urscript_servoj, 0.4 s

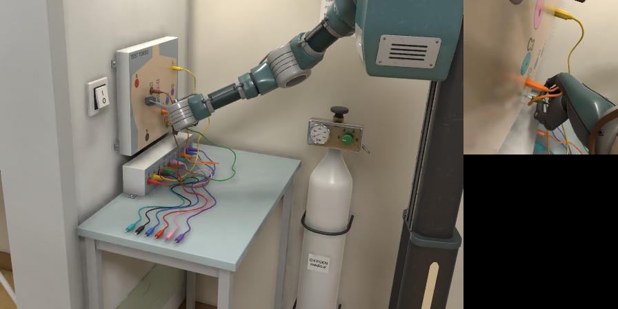R joints 37 35 -56 53 -13 -85 138, 578 -493 128, 31 -51 -80, -19 -86 47, 0, tips 17 35 107, 20 55 109, 7 45 63, -10 43 56, -22 42 51. Torso joints 902. Base. Camera 222 1074 656, 11 -93 -36, -99 -13 4
servoj([0.6437, 0.6127, -0.9765, 0.9290, -0.2200, -1.4895, 2.4110])
rq_move(254)
set_thumb([0.017, 0.035, 0.107])
set_index([0.020, 0.055, 0.109])
set_middle([0.007, 0.045, 0.063])
set_ring([-0.010, 0.043, 0.056])
set_little([-0.022, 0.042, 0.051])
set_torso([0.902])
set_base([0.000, 0.000, 0.0000])

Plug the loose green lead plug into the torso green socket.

servoj([0.6507, 0.6069, -0.9754, 0.9212, -0.2205, -1.4886, 2.4051])
rq_move(255)
set_thumb([0.019, 0.050, 0.099])
set_index([0.022, 0.041, 0.100])
set_middle([0.007, 0.044, 0.063])
set_little([-0.021, 0.041, 0.051])
set_base([0.000, 0.000, -0.0004])
